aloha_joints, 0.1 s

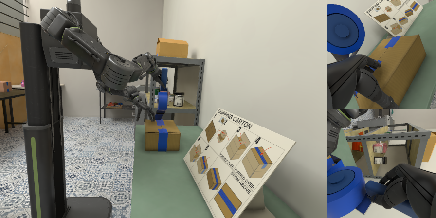R joints 53 27 -67 113 34 -53 -23, 520 53 1098, 70 7 -71, -1 100 9, 16, tips 15 20 105, 16 50 105, 1 48 103, -11 46 100, -24 38 88. L joints 6 34 -45 113 12 -49 30, 419 76 883, 9 -14 -99, -89 44 -14, 81, tips 13 11 103, 17 -90 104, 3 -96 104, -10 -90 101, -23 -86 87. Torso joints 862. Base. Camera 397 -970 1165, 12 97 -20, 99 -11 6
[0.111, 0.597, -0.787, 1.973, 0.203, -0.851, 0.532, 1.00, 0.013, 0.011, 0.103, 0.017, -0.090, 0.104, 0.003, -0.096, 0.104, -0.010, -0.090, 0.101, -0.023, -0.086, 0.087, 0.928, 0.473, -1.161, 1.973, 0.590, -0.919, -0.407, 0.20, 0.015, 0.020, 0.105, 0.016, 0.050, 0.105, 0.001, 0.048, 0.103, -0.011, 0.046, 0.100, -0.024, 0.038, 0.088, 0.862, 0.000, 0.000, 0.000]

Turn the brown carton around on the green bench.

[0.189, 0.633, -0.834, 1.999, 0.313, -0.875, 0.446, 1.00, 0.013, 0.028, 0.093, 0.017, -0.106, 0.094, 0.003, -0.108, 0.093, -0.010, -0.106, 0.092, -0.025, -0.102, 0.074, 0.941, 0.710, -1.131, 2.090, 0.742, -0.877, -0.500, 0.01, 0.012, 0.047, 0.096, 0.016, 0.039, 0.101, 0.005, 0.034, 0.095, -0.011, 0.044, 0.099, -0.019, 0.036, 0.087, 0.862, 0.000, 0.000, 0.000]
